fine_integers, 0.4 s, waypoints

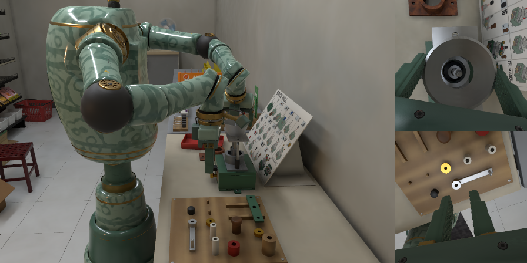R 309 -333 1042, 0 0 -100, -18 -98 0, 23. L 430 -3 1053, 13 48 -87, 97 -25 0, 86. Base. Camera 242 -1132 1431, 4 94 -34, 100 -4 0
30938,-33348,104247,-31278,2763,-20,2291,42991,-286,105304,-21878,-16866,-5869,8619,0,0,0

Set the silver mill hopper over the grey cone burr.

30984,-33385,104249,-31278,2763,-17,2291,42991,-286,104304,-21982,-16698,-5952,7614,27,-21,2
